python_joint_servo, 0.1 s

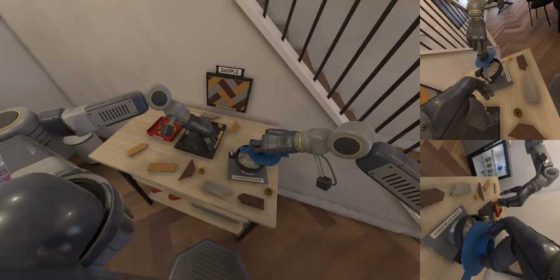R joints 48 83 -80 107 93 -53 -58, 483 -51 158, 56 12 -82, -22 98 -1, 45, tips 16 15 125, 23 75 125, 7 75 125, -10 43 56, -22 42 51. L joints 68 94 -83 109 112 -61 -26, 420 173 151, 0 -1 -100, -43 90 -1, 38, tips 15 -20 125, 24 -73 125, 7 -73 126, -10 -40 66, -22 -40 59. Torso joints 495. Base. Head 20 47. Camera 107 28 556, 64 23 -73, 34 -94 0
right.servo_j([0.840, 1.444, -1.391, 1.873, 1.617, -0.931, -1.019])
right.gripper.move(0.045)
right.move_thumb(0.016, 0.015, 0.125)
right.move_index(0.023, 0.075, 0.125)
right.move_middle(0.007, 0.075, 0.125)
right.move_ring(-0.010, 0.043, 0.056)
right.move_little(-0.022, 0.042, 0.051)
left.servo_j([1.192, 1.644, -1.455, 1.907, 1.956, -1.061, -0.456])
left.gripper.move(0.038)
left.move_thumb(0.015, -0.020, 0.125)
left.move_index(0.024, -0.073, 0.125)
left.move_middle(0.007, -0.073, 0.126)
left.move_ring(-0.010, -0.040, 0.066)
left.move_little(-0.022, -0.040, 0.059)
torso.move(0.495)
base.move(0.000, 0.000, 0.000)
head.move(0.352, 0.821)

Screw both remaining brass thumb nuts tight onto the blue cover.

right.servo_j([0.748, 1.458, -1.417, 1.872, 1.534, -0.892, -0.904])
right.gripper.move(0.030)
right.move_thumb(0.018, 0.038, 0.120)
right.move_index(0.021, 0.063, 0.123)
right.move_middle(0.007, 0.064, 0.122)
right.move_little(-0.021, 0.041, 0.051)
left.servo_j([1.207, 1.650, -1.459, 1.920, 1.945, -1.052, -0.436])
left.move_index(0.024, -0.074, 0.125)
left.move_little(-0.021, -0.040, 0.059)
torso.move(0.497)
head.move(0.350, 0.821)
